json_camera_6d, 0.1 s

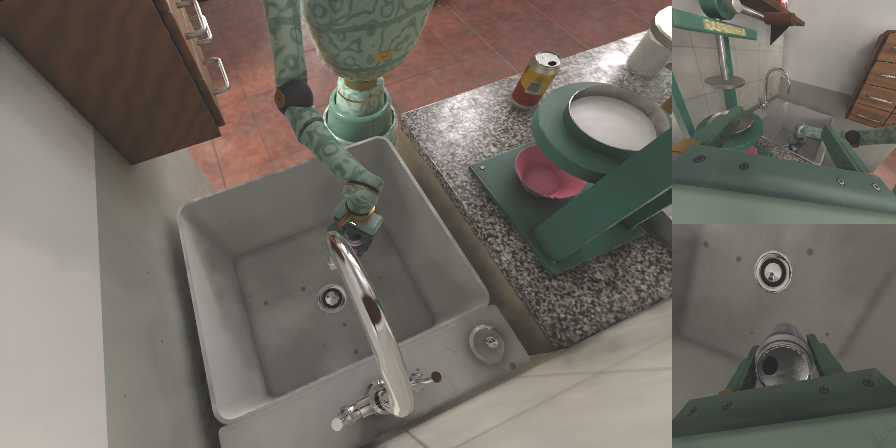R 50 45 847, -4 59 81, -85 -44 28, 62. L 430 -457 469, -63 74 -23, -75 -51 42, 110. Camera 934, -5 -46 -89
{"right": {"position": [0.050, 0.045, 0.847], "rotation": [-0.522, 0.676, -0.520, -0.852, -0.443, 0.279], "gripper": 0.062}, "left": {"position": [0.430, -0.457, 0.469], "rotation": [-0.198, -0.437, -0.877, -0.749, -0.510, 0.423], "gripper": 0.110}}

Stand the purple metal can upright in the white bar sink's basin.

{"right": {"position": [0.050, 0.045, 0.849], "rotation": [-0.521, 0.677, -0.520, -0.852, -0.443, 0.278], "gripper": 0.062}, "left": {"position": [0.430, -0.457, 0.469], "rotation": [-0.198, -0.437, -0.877, -0.749, -0.510, 0.423], "gripper": 0.110}}
